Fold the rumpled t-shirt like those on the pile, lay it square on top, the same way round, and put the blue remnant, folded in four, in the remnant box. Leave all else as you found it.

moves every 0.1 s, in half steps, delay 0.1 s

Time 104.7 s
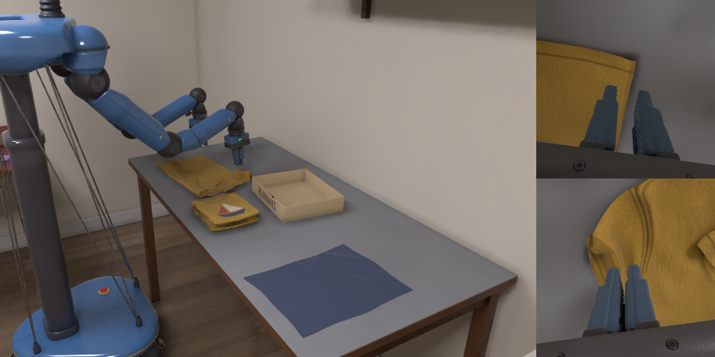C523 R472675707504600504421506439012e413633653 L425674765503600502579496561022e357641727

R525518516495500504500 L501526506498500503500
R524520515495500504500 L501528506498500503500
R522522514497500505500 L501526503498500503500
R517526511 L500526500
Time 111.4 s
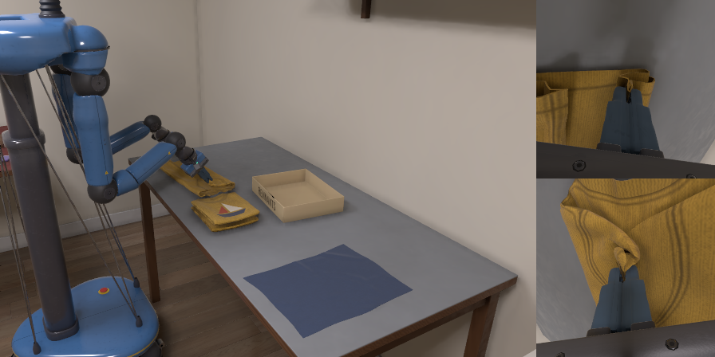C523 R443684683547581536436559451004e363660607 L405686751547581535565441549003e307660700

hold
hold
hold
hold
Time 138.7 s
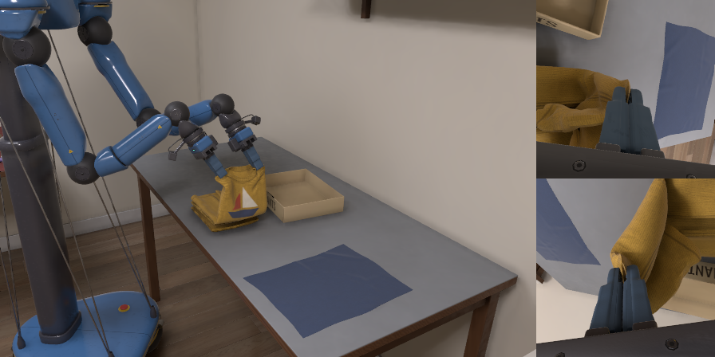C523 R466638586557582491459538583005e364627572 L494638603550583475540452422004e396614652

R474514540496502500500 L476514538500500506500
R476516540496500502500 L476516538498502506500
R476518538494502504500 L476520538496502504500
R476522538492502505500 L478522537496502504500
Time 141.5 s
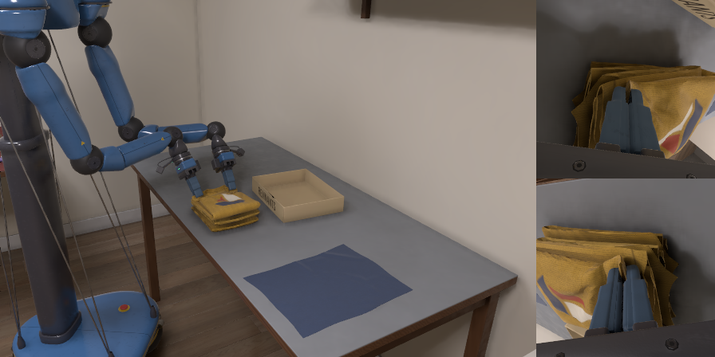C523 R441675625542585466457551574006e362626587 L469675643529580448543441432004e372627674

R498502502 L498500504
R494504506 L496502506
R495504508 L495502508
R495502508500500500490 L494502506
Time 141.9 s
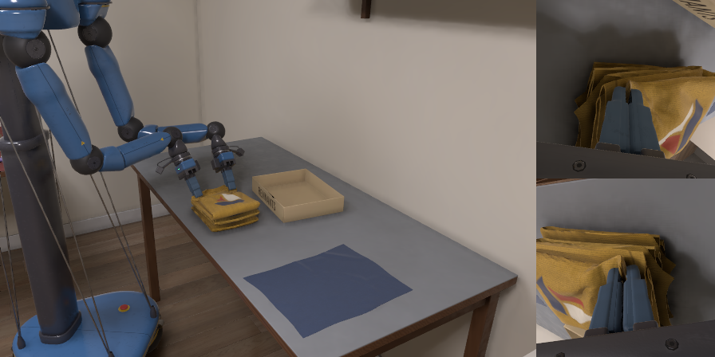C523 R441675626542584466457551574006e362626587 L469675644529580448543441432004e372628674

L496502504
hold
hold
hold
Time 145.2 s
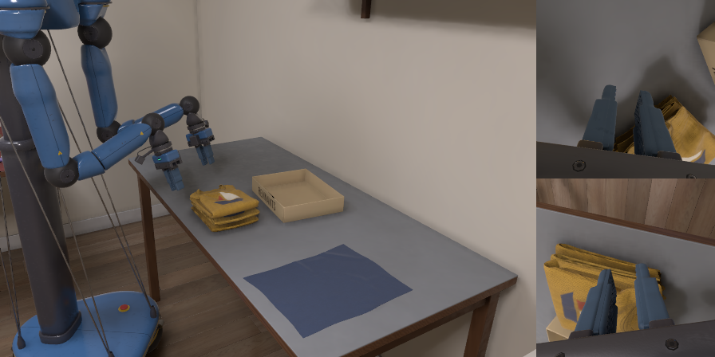C523 R426662610531594488429531563022e347630570 L442661676528596492590471467022e351630674

R497496454504488506500 L468498528504474506500
R497496458504490504500 L470496526504474506500
R497498460504490504500 L471496524504476506500
R498498462502490504500 L471498522504478504500
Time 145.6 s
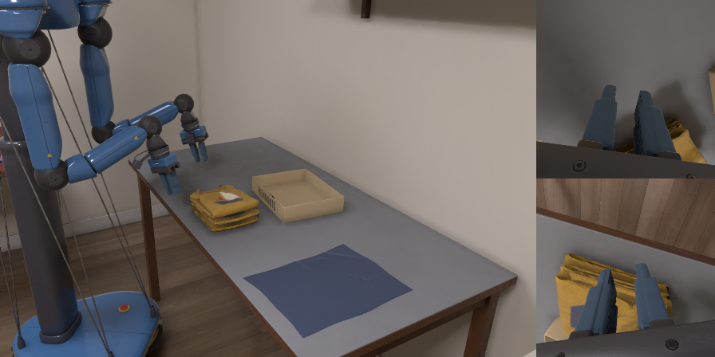C523 R425661600528596494423526558022e343630566 L435661682524597500596476485022e346630673

R498498466502492504500 L475498520502482504500
R499498480 L487498511502490504500
hold
L500500500500500500500
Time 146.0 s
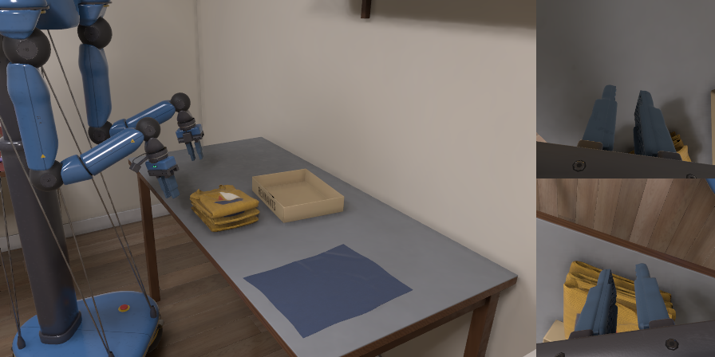C523 R425661596527596496420524555022e341630565 L432660685522597503597478493022e344630673

hold
L500500500
B501497502
B503492504
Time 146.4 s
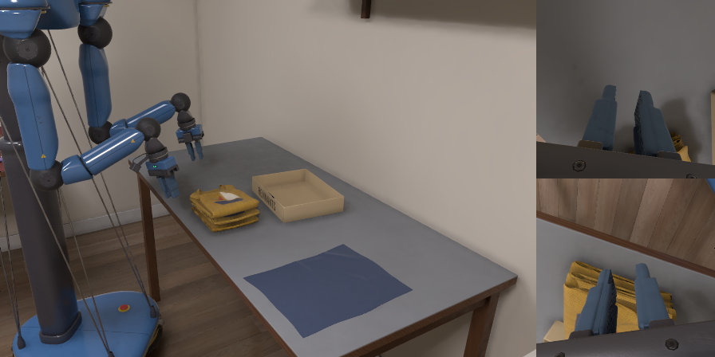C523 R425661596527596496420524555022e341630565 L432660685523597503597478493022e344630673

B505486506
B507481509
B509475512
B511470514
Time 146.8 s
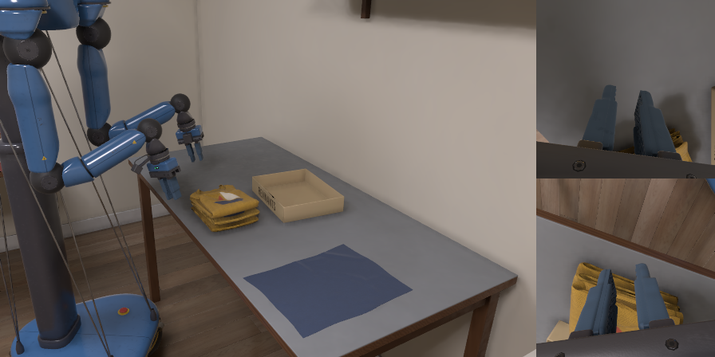C523 R428661590527596497419524553022e345630557 L433660680522597504597478496022e345630665

B512466516
B514462518
B516458520
B518454522
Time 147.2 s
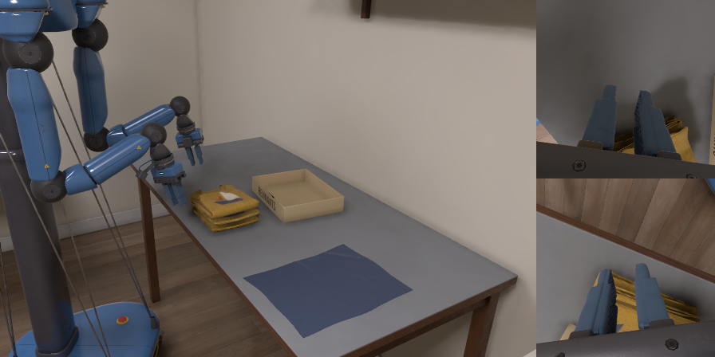C523 R435661579527596498416524548022e354630541 L434660668522597505597478501022e348630649

B519450524
B520446526
B521443527
B523441528
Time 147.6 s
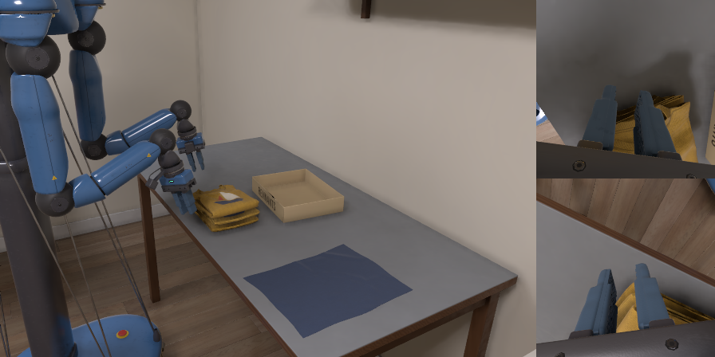C523 R446661563527596501412524541022e368630519 L438660652522597507597478509022e354630626

B524438529
B524437530
B524435531
B525434532
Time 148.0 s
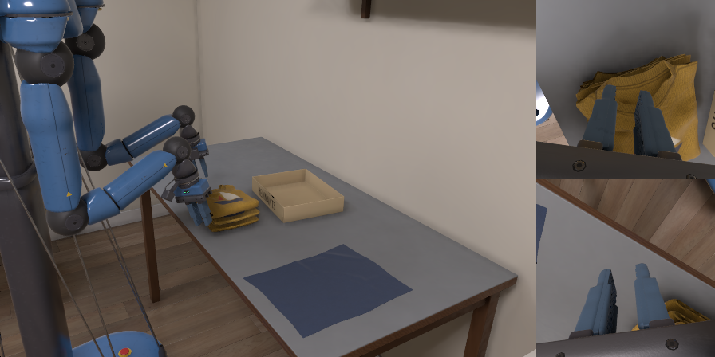C523 R460661545527596503409524533022e387630495 L445660633521597509596478518022e363630600

B526434532
B526434532
B526434532
B525434532
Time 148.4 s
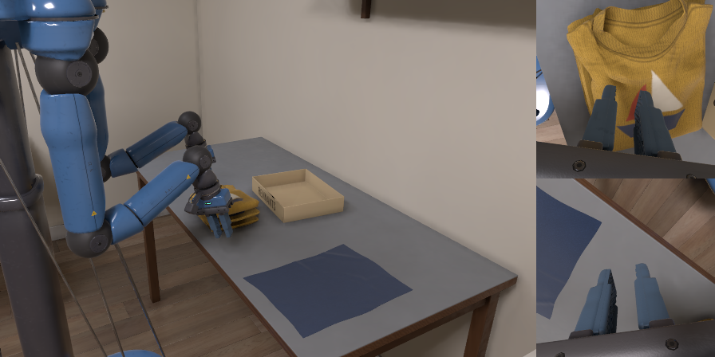C523 R477661529526596506406524524022e410630471 L453660615520597511594478528022e375630573

B525435531
B524436530
B523438529
B522441528
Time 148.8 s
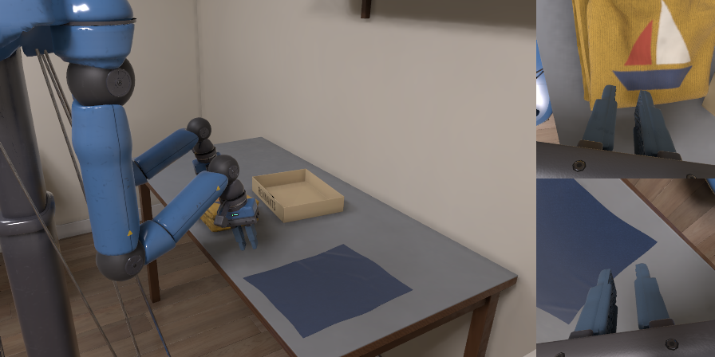C523 R495661514526596508404524515022e433630450 L463660598519597513590478536022e389630549

B522444527
B521447526
B519450524
B517454522
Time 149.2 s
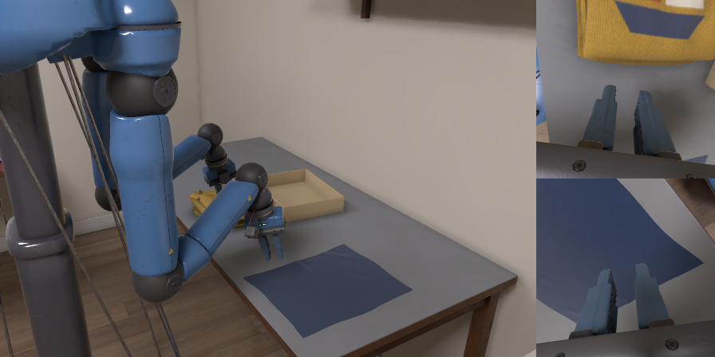C523 R512661504525596510403524507022e455630435 L472660584518597514587478544022e403630529

B515458520
B514462518
B512466516
B510472514
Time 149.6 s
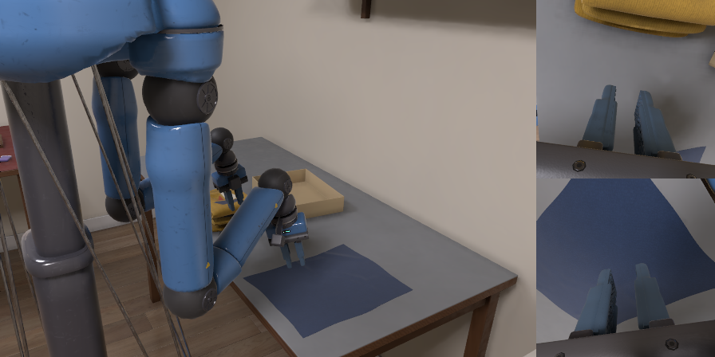C523 R524661497524596512403524501022e471630425 L480660575517597515585478548022e413630516

B508477511
B507482509
B505487506
B503492504
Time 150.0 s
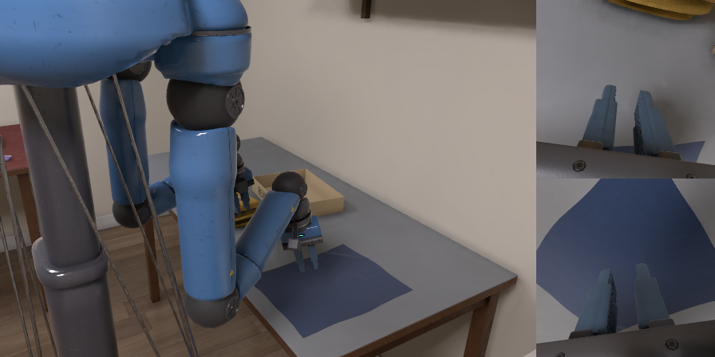C523 R530661494524596513403524498022e479630421 L484660571516597516583478551022e419630510

hold
hold
R501498503500500500510 L502500501500500500510
R520496506498494499500 L525496497
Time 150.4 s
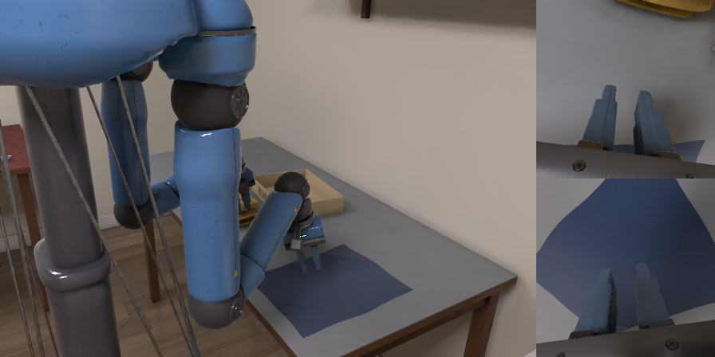C523 R530661494524596513403524498022e480630421 L484660571516597516583478551022e420630510

R543494511497488501500 L553494491497500501500
R556492516496486502500 L569492489
R562492518494484501500 L576492489
R564490519494482501500 L580492489497498501500
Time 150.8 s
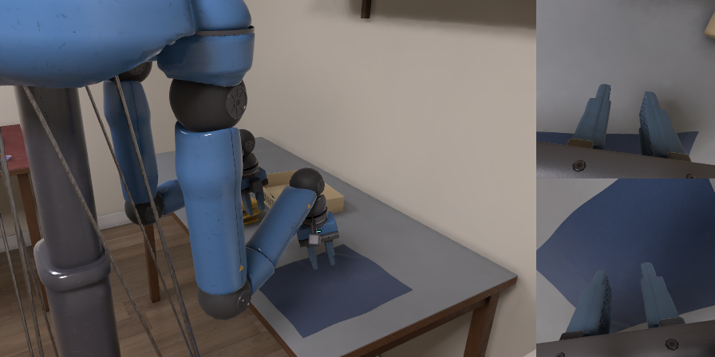C523 R541659497522597512404523487032e485630429 L498659568516598515583479551032e428630516

R564488519496482500500 L581490487
R566488518496482500500 L584488487497500498500
R570488520494480501500 L588488487497500498500
R573488520494480501500 L591488487
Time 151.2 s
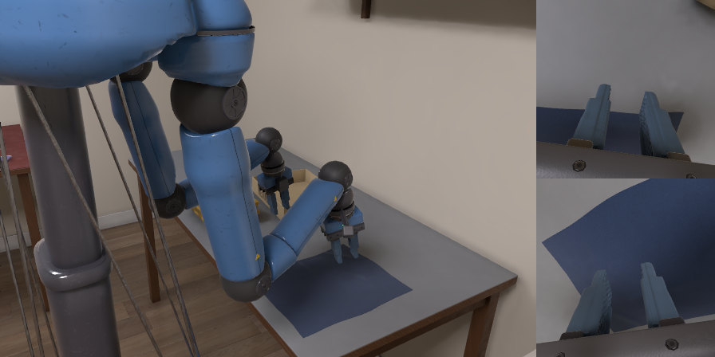C523 R557657502519598511406521472032e496627439 L517657565516598513583480553032e442628523

R573490520496480500500 L591490487497500501500
R570490520496480500500 L587490486
R565488520496482500500 L584488487498498499500
R562488518496484500500 L578490488497498498500
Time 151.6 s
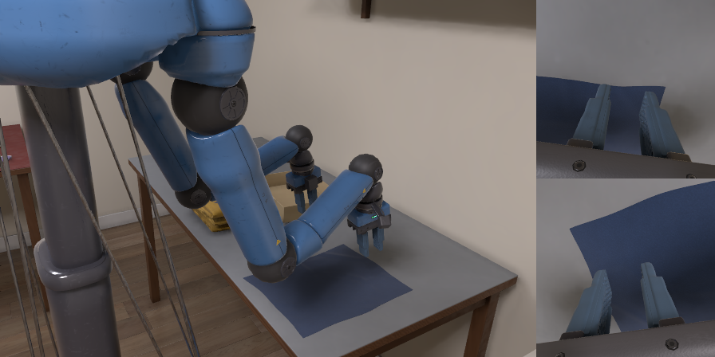C523 R573655506517598510412519457032e508622448 L537655562515598511582481554032e458622527

R559490516496484500500 L574490488496500500500
R554490515496484500500 L567490488
R546492513497486501500 L557492491
R526494507 L534494495
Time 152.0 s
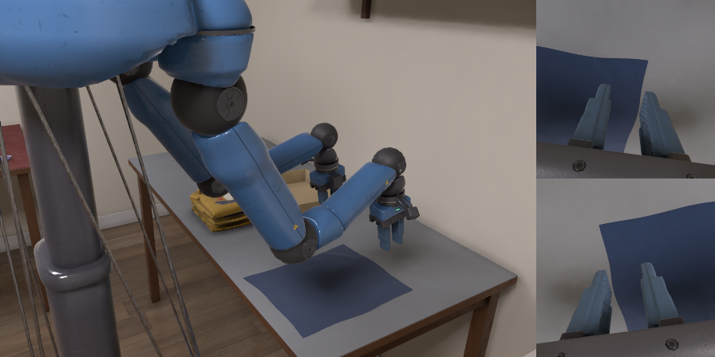C523 R585653509515599509417517446032e518616454 L552653560515598509582483554032e470615529

R508496503 L510496499
hold
hold
hold
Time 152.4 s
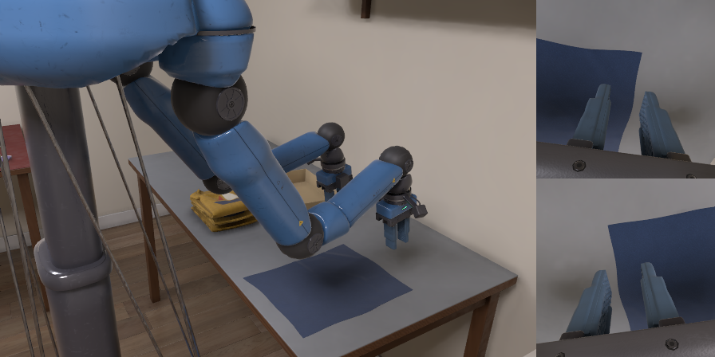C523 R586652510515598509418517446032e518615454 L553652560515598509582482554032e472615530

hold
hold
R500502500
hold
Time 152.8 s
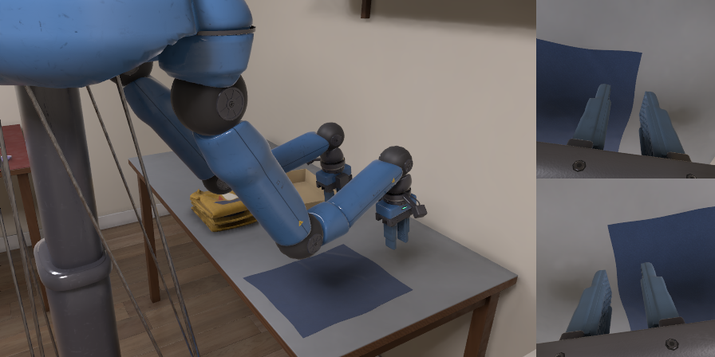C523 R586653510515598509418517446032e518615454 L554653560515598509582482554032e471615530

hold
hold
R500504500 L500504500
R501516498e500516500 L500516500e500516500
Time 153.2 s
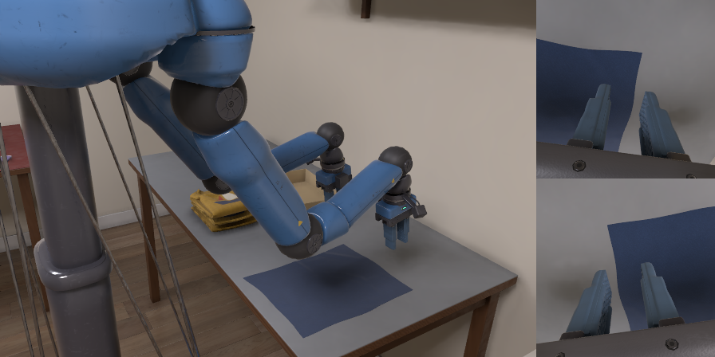C523 R586653510515598509418517446032e518615454 L554653560515598509582482554032e471615530

R501530498e502534501 L500530500e500534500
R500542500e500542500 L500544500e500544500
R501550503e498542499 L500550500e498542499
R500548500e498540499 L498548499e498540499
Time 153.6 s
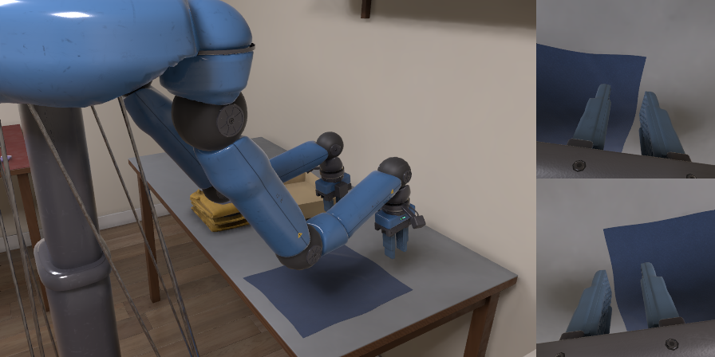C523 R586663510515598509418517446032e518624454 L554662560515598509582482554032e471623529

R498538499e500538500 L498538499e500538500
R498534499e500538500 L498534499e502538501
R500536500e500538500 L500536500e502538501
R500536500e500538500 L500536500e502538501
